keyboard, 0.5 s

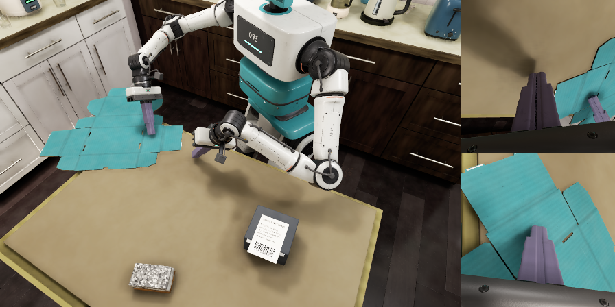R -306 752 787, 14 76 -64, -59 -46 -67, 0. L -123 743 663, -50 81 30, -86 -44 -25, 0. Base. Camera 1632, 0 75 67, 100 0 0

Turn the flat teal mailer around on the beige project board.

R> d57 s9 L> a11 r1 w6 k28 e29 l12 z5
